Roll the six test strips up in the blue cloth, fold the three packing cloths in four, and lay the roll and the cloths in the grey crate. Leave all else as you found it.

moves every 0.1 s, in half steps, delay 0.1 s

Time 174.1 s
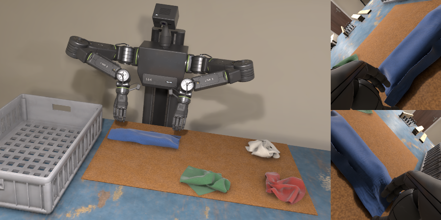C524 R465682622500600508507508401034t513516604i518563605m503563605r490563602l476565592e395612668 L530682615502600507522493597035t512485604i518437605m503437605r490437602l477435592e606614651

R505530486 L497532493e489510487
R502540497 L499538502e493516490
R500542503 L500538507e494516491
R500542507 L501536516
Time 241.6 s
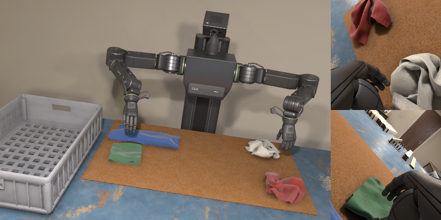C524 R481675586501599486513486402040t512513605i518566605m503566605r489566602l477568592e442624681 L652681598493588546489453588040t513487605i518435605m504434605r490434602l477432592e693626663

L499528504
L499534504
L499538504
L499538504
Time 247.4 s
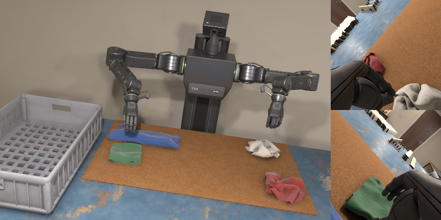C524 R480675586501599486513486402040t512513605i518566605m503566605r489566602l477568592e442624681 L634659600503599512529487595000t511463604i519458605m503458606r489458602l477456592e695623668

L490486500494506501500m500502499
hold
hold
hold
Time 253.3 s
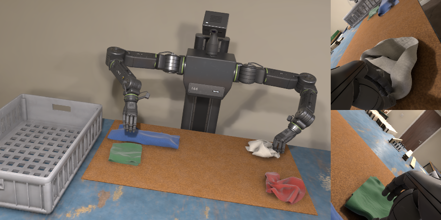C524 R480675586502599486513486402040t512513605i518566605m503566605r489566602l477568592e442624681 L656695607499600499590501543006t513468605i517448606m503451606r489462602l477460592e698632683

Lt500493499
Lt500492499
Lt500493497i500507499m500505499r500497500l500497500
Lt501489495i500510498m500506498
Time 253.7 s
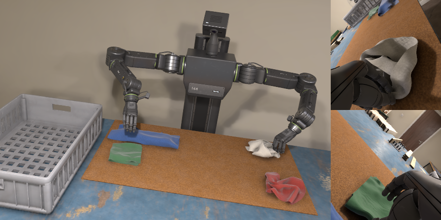C524 R480675586502599486513486402040t512513605i518566605m503566605r489566602l477568592e442624681 L656695607499600499590501543004t513466606i518448606m503451606r489462602l477460591e698632683

Lt501486494i500511497m500507498r500498500l500499501
Lt501487495
Ll500501500
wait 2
L500506503
hold
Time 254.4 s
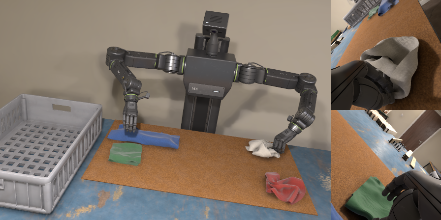C524 R480675586502599486513486402040t512513605i518566605m503566605r489566602l477568592e442624681 L656695607499600499590501543000t512464605i518451606m503454606r489460602l477459592e698632683

hold
hold
hold
L500506503
hold
hold
hold
L499506502
hold
hold
Li499508498
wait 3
L500496503
L499484502t502481492i499510496m501506497
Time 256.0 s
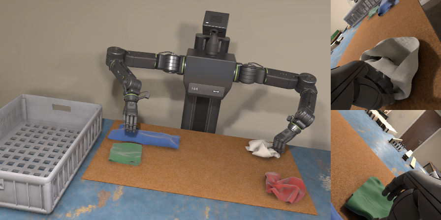C524 R480675586502599486513486402040t512513605i518566605m503566605r489566602l477568592e442624681 L655695607499600500590501543000t512465605i518452606m503454606r489460602l477459592e698632683

L497470500t503477490i499512495m501507497
L494456501i499512495
L490450500500496500500
L487450498500492500500
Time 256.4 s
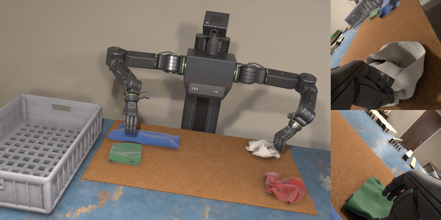C524 R481675586501599486513486402040t512513605i518566605m503566605r489566602l477568592e442624681 L655690607500600500590501543000t512464605i517453606m503454606r489460602l477459592e698632684

L486456495500490500500
L486462495500490500500
L489470495500490500500
L490478497
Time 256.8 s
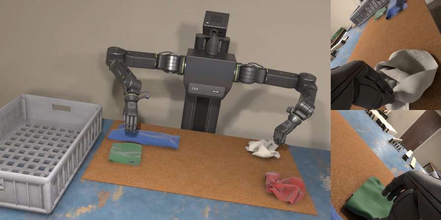C524 R481675586501599486513486402040t512513605i518566605m503566605r489566602l477568592e442624681 L653682606500600500588500548000t512464605i516453606m503453606r489460602l477459592e698632684

L494486498500496500500
L497494500
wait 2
R508494503500496500500 L497492500
R517488507498490499500 L493482500500498500500
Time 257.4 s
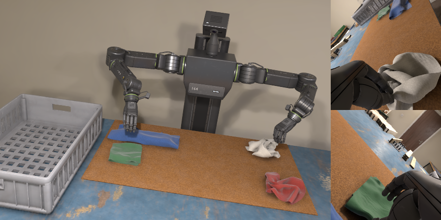C524 R481675586501599486513486402040t512513605i518566605m503566605r489566602l477568592e442624681 L652680605500600500586500551000t512464605i516453606m503453606r489460602l477459592e698631684

R534478511498482499500 L488466496499498502500
R544470517497474498500 L485454494
R558464519494468498500 L480440493498496503500
R564460521494464498500 L477432491498496503500
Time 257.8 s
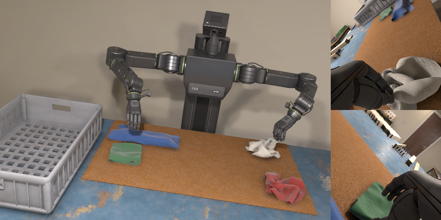C524 R485672588503599485522485404040t512513605i518566605m503566605r489566602l477568592e442623682 L650676604499600500586501551000t512464605i516453606m503453606r489460602l477459592e698631683

R570462522494462498500 L473424490497496505500
R575464522493460495500 L469424488497496505500
R583468522493460495500 L466426486497496505500
R588472521495460494500 L462430485497496505500
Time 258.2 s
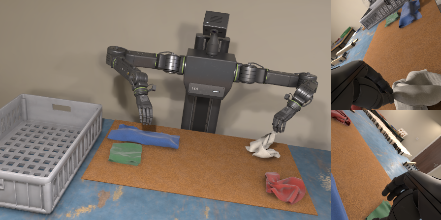C524 R497666591508598483542481411040t512513605i518566605m503566605r489566602l477568592e442622681 L646664602497600498584504553000t512464605i516453606m503453606r489460602l477459592e698629681

R591478520495462494500 L458432483495496507500
R594484520495464494500e515482462 L456436483495496507500
R595488518495464494500e518480457 L451440483494496508500e489478463
R595490518496466495500 L449446481496496509500e488472465
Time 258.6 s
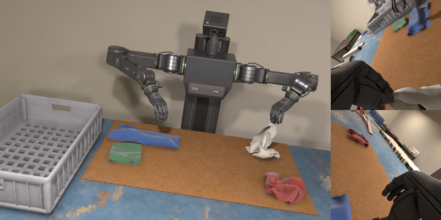C524 R513662594515597482560477424040t512513605i518566605m503566605r489566602l477568592e444620676 L639652599494600496583508555000t512464605i516453606m503453606r489460602l477459592e697627675

R593492517496466495500 L449450481494498508500
R591492518496468495500 L451456483495498507500
R582492516495472494500 L456462486495498507500
R571492514496474495500 L462466488495498507500
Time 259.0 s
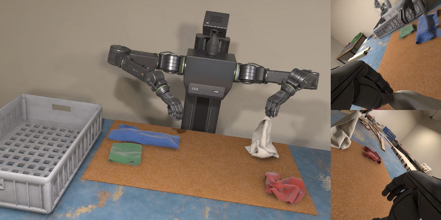C524 R529660596521596483574473438040t512513605i518566605m503566605r489566602l477568592e448617668 L630643596490599493582513556000t512464605i516453606m503453606r489460602l477459592e695622669

R560494513496478495500 L468472490
R549496510498482496500 L474476492497498505500
R536496508497488498500 L480482493
R525496506498490499500 L485486497
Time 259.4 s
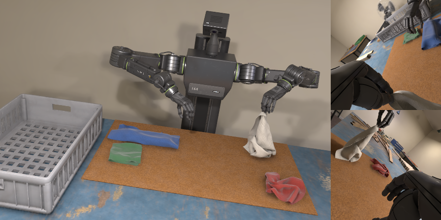C524 R541659598525596484581470450040t512513605i518566605m503566605r489566602l477568592e451617661 L624638593487599491581516557000t512464605i516453606m503453606r489460602l477459592e693620665

R514498505 L490492500499500502500
R508498503
L499498502
hold
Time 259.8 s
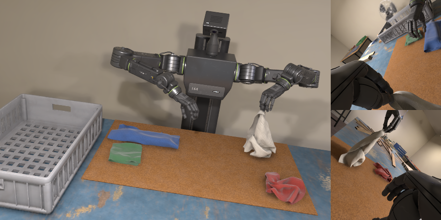C524 R544659599526595485583470453040t512513605i518566605m503566605r489566602l477568592e453617659 L622637593485598490580517557000t512464605i516453606m503453606r489460602l477459592e693619664

hold
hold
hold
hold
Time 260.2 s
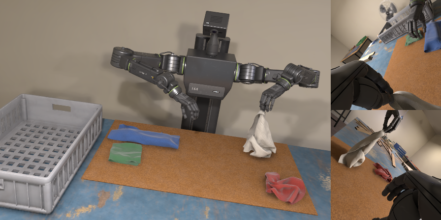C524 R544659599526595485583470453040t512513605i518566605m503566605r489566602l477568592e453617658 L622637592485598490580518557000t512464605i516453606m503453606r489460602l477459592e693619664

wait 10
L496490502499500502500
L493478500495498504500
L488460499491496509500
L482444497488496514500
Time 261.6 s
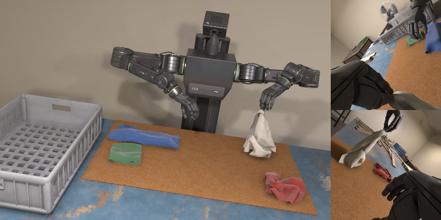C524 R544659599526595485583470453040t512513605i518566605m503566605r489566602l477568592e453617658 L621635592484598489580520557000t512464605i516453606m503453606r489460602l477459592e693619664

L479430495486494520500
L476418493483494520500
L476418493483494520500
L475422494483494520500
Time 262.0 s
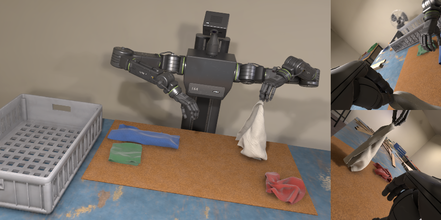C524 R544659599526595485583470453040t512513605i518566605m503566605r489566602l477568592e453617658 L618623591475595480575532558000t512464605i516453606m503453606r489460602l477459592e692617664

L478432497487494518500
L481440496488494516500
L485450497491496513500
L487460498490498510500
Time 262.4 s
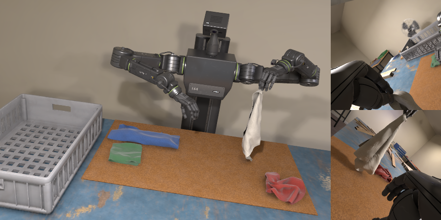C524 R544659599526595485583470453040t512513605i518566605m503566605r489566602l477568592e453617658 L614611589466590472569544557000t512464605i516453605m503453606r489460602l477459592e691615662

L490470500491498509500
L493476500
Le499492502
Re500494500 L499494502499500502500
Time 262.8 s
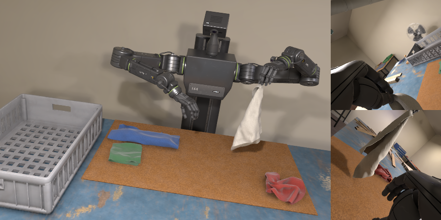C524 R544659599526595485583470453040t512513605i518566605m503566605r489566602l477568592e453617658 L612606588462587468566550556000t512464605i516453605m503453606r489460602l477459592e691614662

L498498503
hold
hold
hold
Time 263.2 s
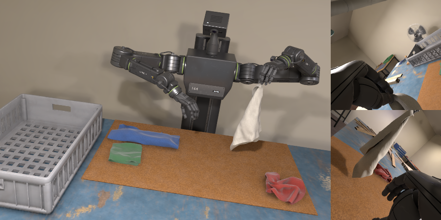C524 R544659599526595485583470453040t512513605i518566605m503566605r489566602l477568592e453616658 L612605588462586468566550556000t512464605i516453605m503453606r489460602l477459592e691613662

hold
hold
hold
hold
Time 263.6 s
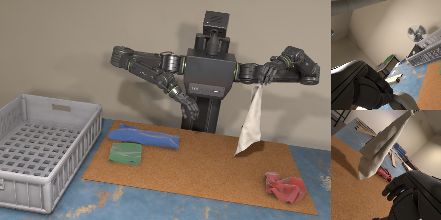C524 R544659599526595485583470453040t512513605i518566605m503566605r489566602l477568592e453616658 L612605588462586468566550556000t512464605i516453605m503453606r489460602l477459592e691613662

hold
hold
hold
hold
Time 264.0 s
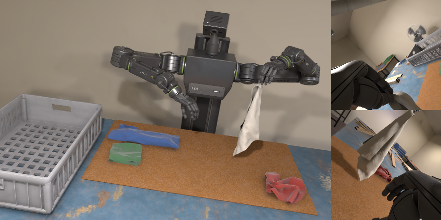C524 R544659599526595485583470453040t512513605i518566605m503566605r489566602l477568592e453616658 L612605588462587468566550556000t512464605i516453605m503453606r489460602l477459592e691613662

hold
hold
hold
hold
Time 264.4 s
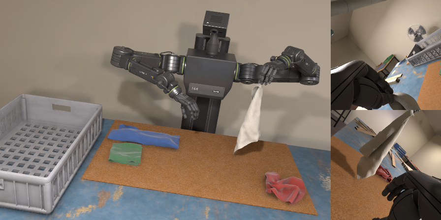C524 R544659599526595485583470453040t512513605i518566605m503566605r489566602l477568592e453616658 L612605588462587468566550556000t512464605i516453605m503453606r489460602l477459592e691613662

hold
hold
hold
hold
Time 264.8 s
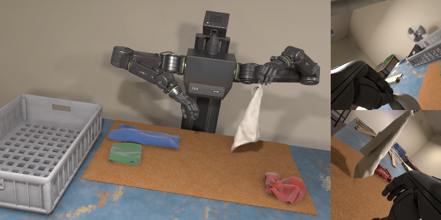C524 R544659599526595485583470453040t512513605i518566605m503566605r489566602l477568592e453616658 L612605588462587468566550556000t512464605i516453605m503453606r489460602l477459592e691613662

hold
hold
hold
hold
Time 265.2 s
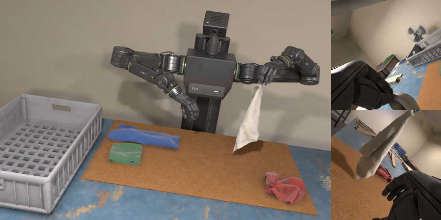C524 R544659599526595485583470453040t512513605i518566605m503566605r489566602l477568592e453616658 L612605588462587468566550556000t512464605i516453605m503453606r489460602l477459592e691613662

hold
hold
hold
hold
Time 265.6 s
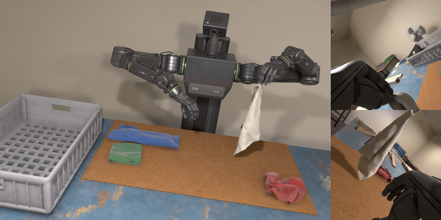C524 R544659599526595485583470453040t512513605i518566605m503566605r489566602l477568592e453616658 L612605588462587468566550556000t512464605i516453605m503453606r489460602l477459592e691613662

hold
hold
hold
hold
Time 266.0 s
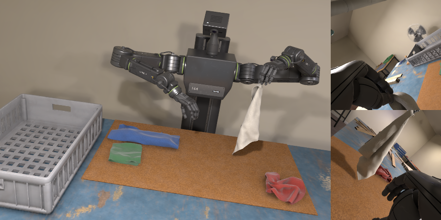C524 R544659599526595485583470453040t512513605i518566605m503566605r489566602l477568592e453616658 L612605588462587468566550556000t512464605i516453605m503453606r489460602l477459592e691613662

hold
hold
hold
hold
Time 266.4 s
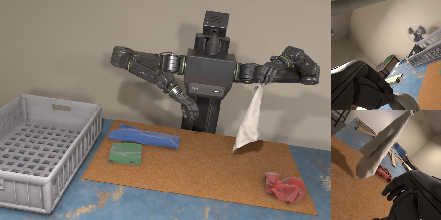C524 R544659599526595485583470453040t512513605i518566605m503566605r489566602l477568592e453616658 L612605588462587468566550556000t512464605i516453605m503453606r489460602l477459592e691613662

hold
R502500504503504495500t500498500i500502500m500502500r500502500l500502500 L499498502500498500500
R505500503507510493500t500493500i500507500m500507500r500507500l500507500 L497500500
R508500506512516486500t500488500i500512500m500512500r500512500l500509499 L496500499500496500500
R511500505516520484500 L494500498500494500500
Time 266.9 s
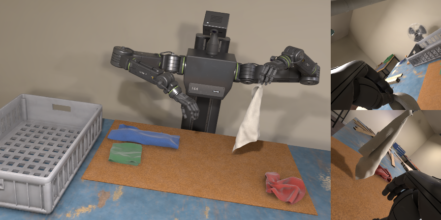C524 R545659599528595486581469451045t512511605i518568605m503568605r489569602l477571592e453616659 L612605588462587467566550556000t512464605i516453605m503453606r489460602l477459592e691613662

R513502506517522483500 L493500495500492500500
R514502505518524481500 L492500494499492502500
R514502505518524481500l500501500 L490502493499492502500
R515500506518524481500 L487502494499490502500
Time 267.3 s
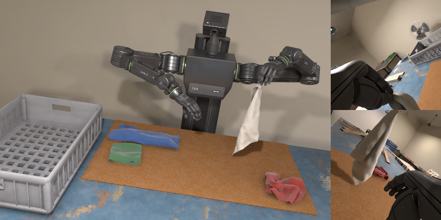C524 R547659600535593491571467438064t512501605i518578605m503578605r489578602l477577591e453615658 L611606587463586466563550559000t512464605i516453605m503453606r489460602l477459592e690612661

R514502508520522482500l500502500e503498495 L486502492498490499500
R514502508520522482500 L486500492498488499500
R513502506518524481500 L489500492498488499500
R513502506518524481500 L489502492499488502500
